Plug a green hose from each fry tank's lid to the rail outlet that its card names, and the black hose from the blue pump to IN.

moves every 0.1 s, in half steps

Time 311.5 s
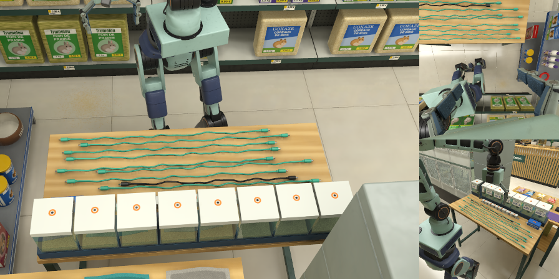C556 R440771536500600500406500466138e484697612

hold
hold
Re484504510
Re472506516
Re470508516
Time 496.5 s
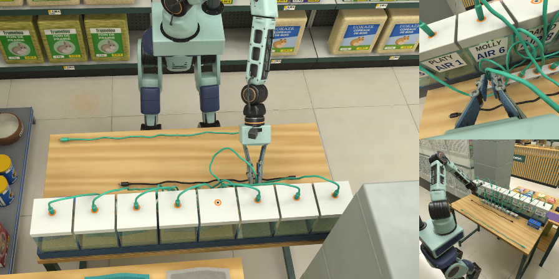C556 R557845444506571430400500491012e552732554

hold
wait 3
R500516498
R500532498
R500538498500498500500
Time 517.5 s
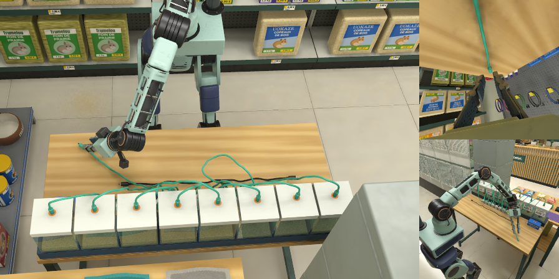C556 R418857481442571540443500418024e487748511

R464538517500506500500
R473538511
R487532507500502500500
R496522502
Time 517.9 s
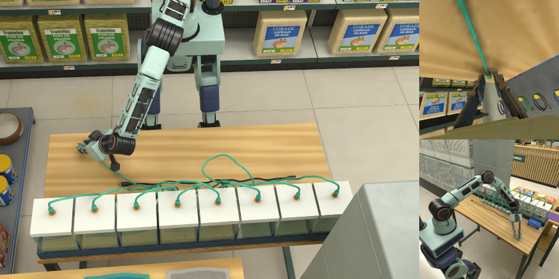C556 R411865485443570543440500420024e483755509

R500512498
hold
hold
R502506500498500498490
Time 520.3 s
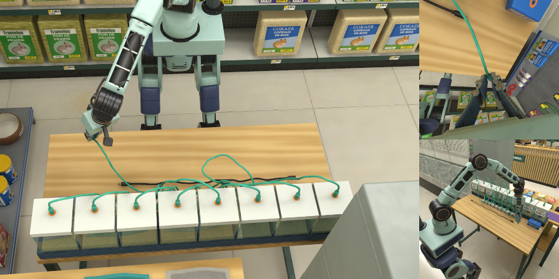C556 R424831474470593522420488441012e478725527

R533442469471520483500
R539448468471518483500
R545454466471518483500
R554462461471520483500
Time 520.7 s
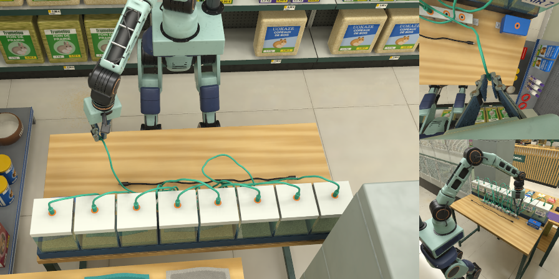C556 R433820466483599504411487456012e478717536

R558472457471520483500
R565482450469520483500
R571490448469518483500
R576496445471518483500
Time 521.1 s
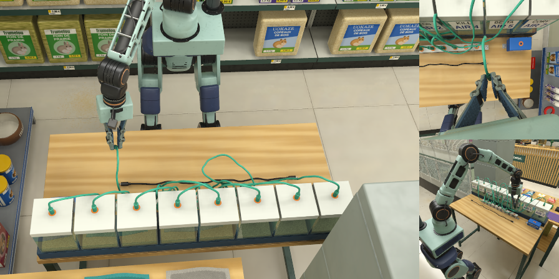C556 R445816457493599486405489470012e479712542

R580502441471518483500
R582512441469518483500
R578520443469518483500
R565534452467514485500
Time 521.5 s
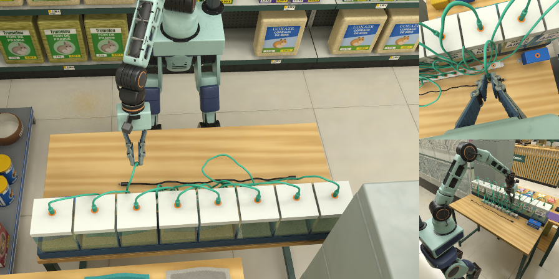C556 R464819443502593463401497487012e482711543

R550552459465510487500
R527564472467506493500
R510568483470502495500
R503572490472500497500
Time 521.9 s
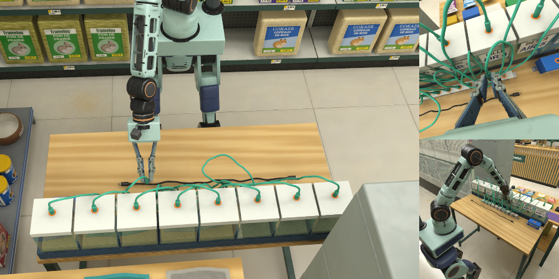C556 R470831437505583444400500491012e473714541

R501570492474500498500
R501556492476498498500e358576497
R501536492482498496500
R498518496490498497500
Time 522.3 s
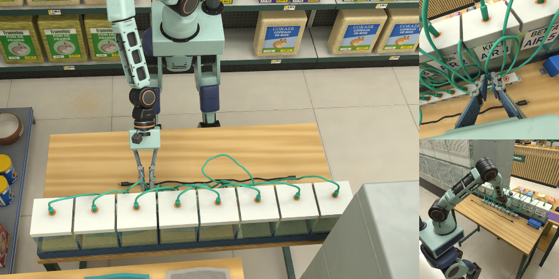C556 R470844436506572431400500491012e448727539

R500510498496498500500
R500506500498500500500
hold
hold
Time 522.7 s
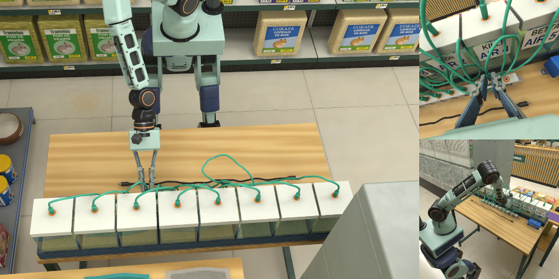C556 R470845435507571430400500491012e444730539

hold
hold
R502518500
R502534498
R500538496
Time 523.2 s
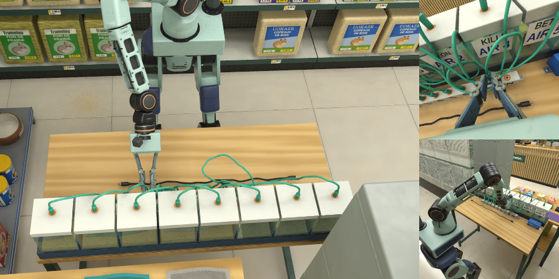C556 R470850435507571430400500491012e443733538

R500534498
R500526500
R500520500
R500520502502500500500
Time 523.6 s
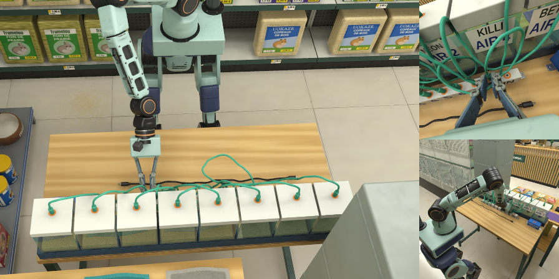C556 R470854435507571430400500491012e441738535

R502526504506500501500
R501538506508500501500
R501548508510500499500
R501554510512500497500
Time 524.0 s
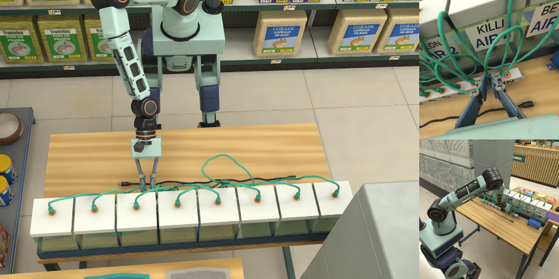C556 R470856435506571429400499491012e441739534

R501558510
R501558510
R501552510
R501536508513500495500
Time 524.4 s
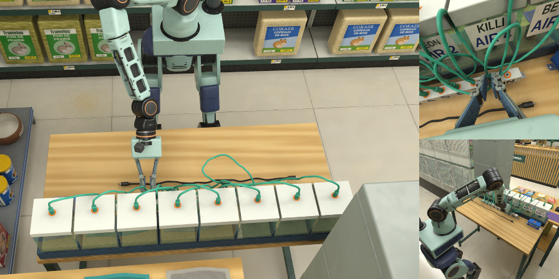C556 R470856435505571429400498490012e441740533

R501518506508500497500
R502506504502500496500
R500498502500500496500e483506508
Re485504507
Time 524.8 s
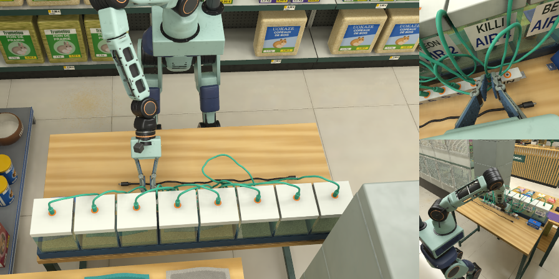C556 R470856435506571430400499490012e441739534

R500498502
R500498502498500498500
hold
hold
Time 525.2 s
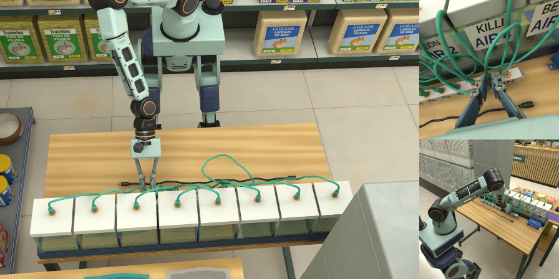C556 R470856435506571430400499490012e440740535

R502508504504500498500
R501520506506500499500
R501534510502500498500
R501548514500500496500
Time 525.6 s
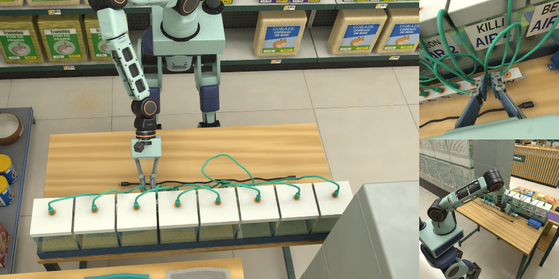C556 R470856435506569428400498490012e439741534

R501554514502500496500
R501554514506500497500
R501554512518500498500
R501554508530500499500
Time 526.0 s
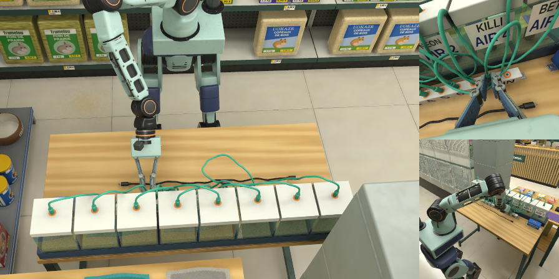C556 R470857435506568427400499490012e435745535

R501556508536500499500
R503554506530500499500
R503552508514500497500
R503546510502500496500
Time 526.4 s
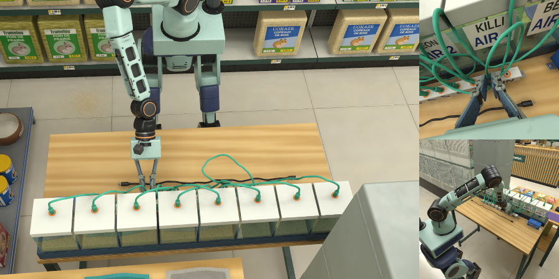C556 R470856435506573431400499491012e444737533

R501532508500500496500
R502516504502500498500
R502504502502500498500
R502496500500500498500
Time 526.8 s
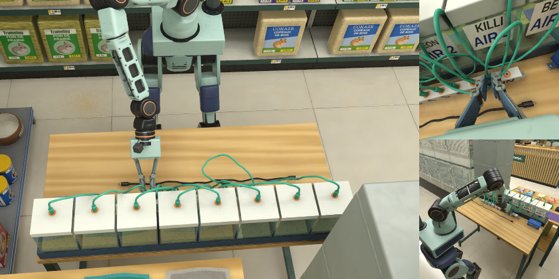C556 R470857435506571430400499491012e440739534

hold
R502494500
hold
hold
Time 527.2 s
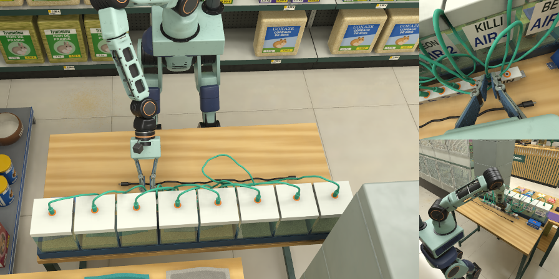C556 R470856435506572430400500491012e441739534

R502494500496498500512
hold
hold
R500504500
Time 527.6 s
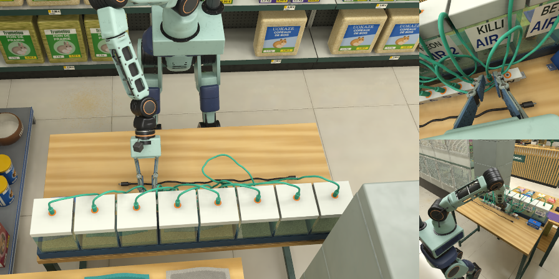C556 R470856435507570429400500490024e440739535

R499496508
R498482520
R496460538e496462538
R495440556e500440558
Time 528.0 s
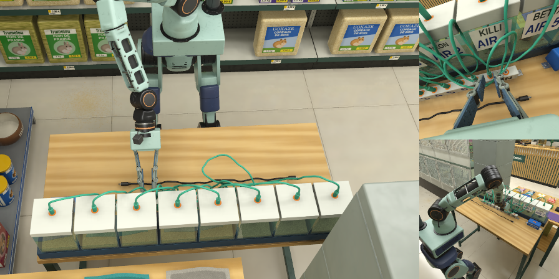C556 R470850441507570429400500490024e439735539

R494426568e507428575
R491422569e514424584
R491422571502500500500e524424591
R493422572502498500500
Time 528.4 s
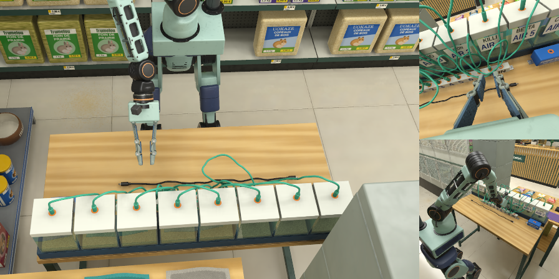C556 R468833456506571430400499490024e442719557

R494442560507492507500
R496470540515486515500
R500494516518480522500
R500504504520478524500
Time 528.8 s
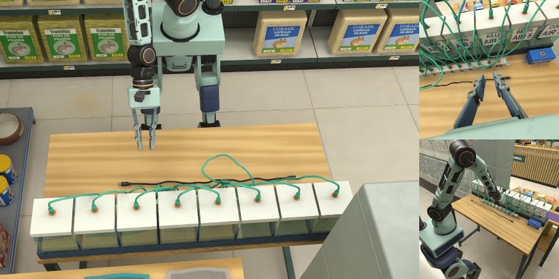C556 R468827464505578438403489478024e457707566

R500508500520478524500
R502510500520480522500
R500510500520480524500
R500510500520480524500
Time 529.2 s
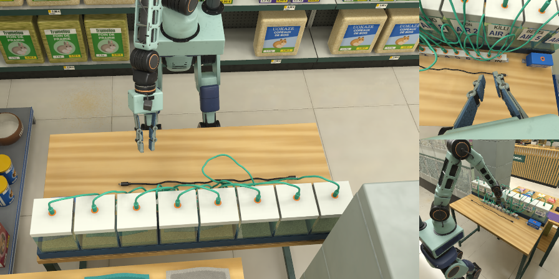C556 R468829464500587450411478461024e475704559

R500510500518480524500
R498512500520478524500
R498512500520478524500
R500512500520480524500
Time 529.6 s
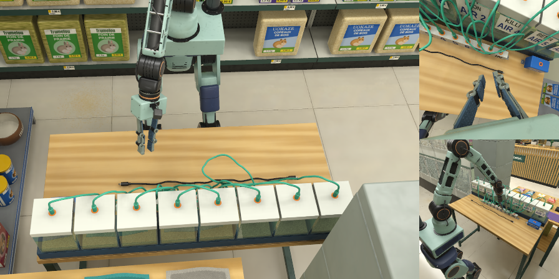C556 R468831464491592463423470443024e486705552

R500512502518480526500
R500512500518478526500
R500512500520478524500
R500512500520480524500
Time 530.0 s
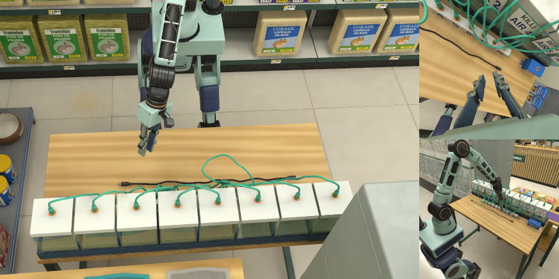C556 R468833464481594473437467429024e494708547

R500510500518478524500
R500512500518478524500
R500514498520480524500
R501518494520480524500
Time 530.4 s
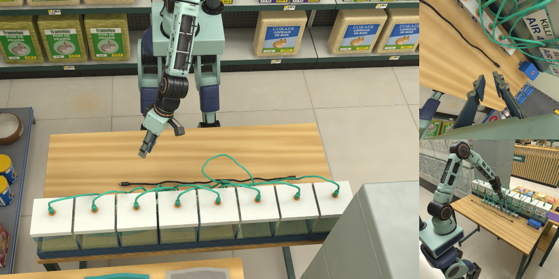C556 R467836464466593483458469415024e501712541

R501520492520478524500
R501522492518478522500
R501524488518478524500
R501528486520478524500
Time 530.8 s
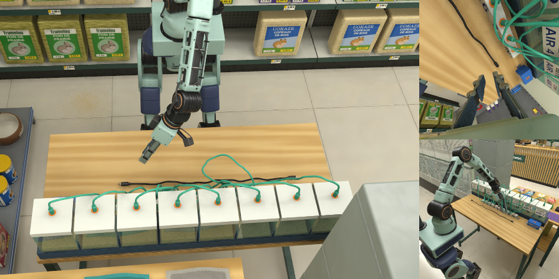C556 R468841461452587490478477405024e508719534

R502530482520478524500
R502532480518480522500
R502534480518478524500
R502534478518478524500
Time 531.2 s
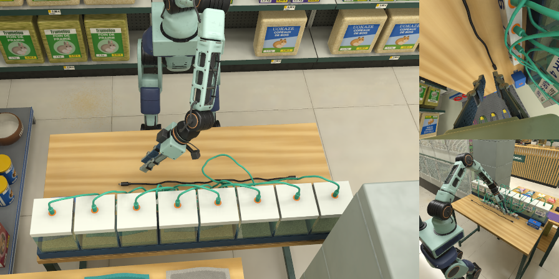C556 R468848457439579493497489401024e516731526

R502532480516480522500
R502528482514484517500
R501520488509488513500
R501512494505492509500
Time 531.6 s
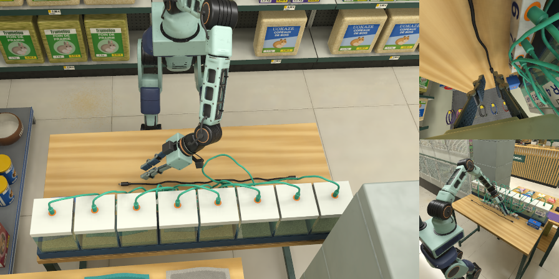C556 R468853454430572494508499400024e521741521

R500506496502496504500
hold
R500500500502498500500
R500500500
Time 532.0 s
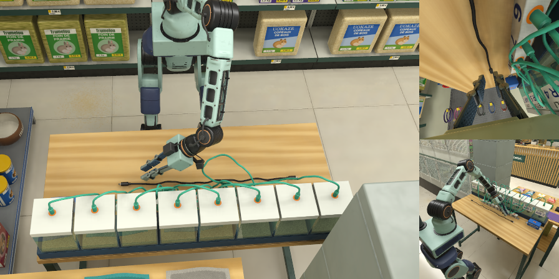C556 R468853453430571493510501400024e522742520

R500500500500500500500
hold
hold
R484510496
R467520493500502500500
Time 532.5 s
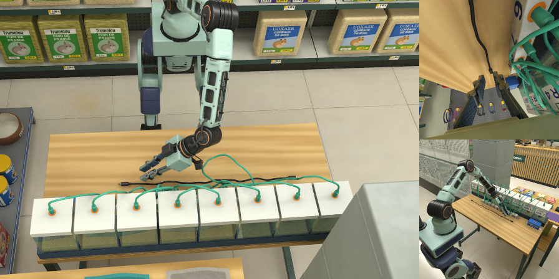C556 R466855453429571494509500400024e522743520

R449530491
R443534489500502500500
R447538489498502500500
R459538492498502500500
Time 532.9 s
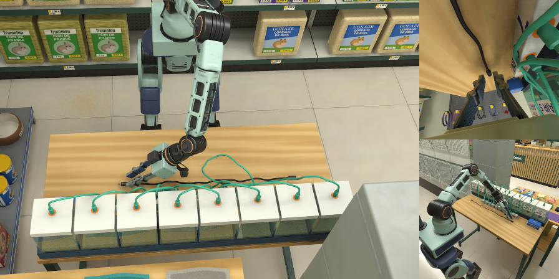C556 R455863451429571495507500400024e517749515

R476532496
R492524497
R500514500500500500500
R502508500500500498490
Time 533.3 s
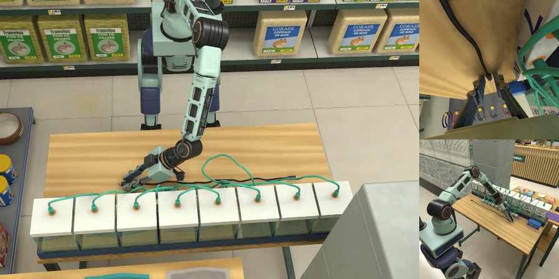C556 R453866450429570495507500400024e515753512

R502508500500500498490
R502508500500500498490
R502506500500500500484
hold
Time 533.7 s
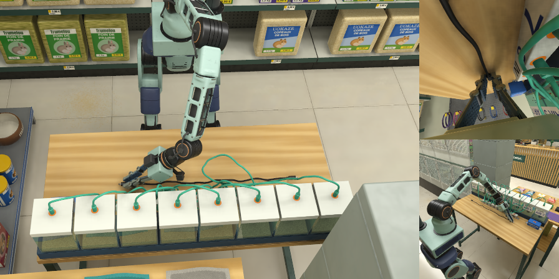C556 R453866450429570495507500400013e515753512

hold
hold
hold
R502506500
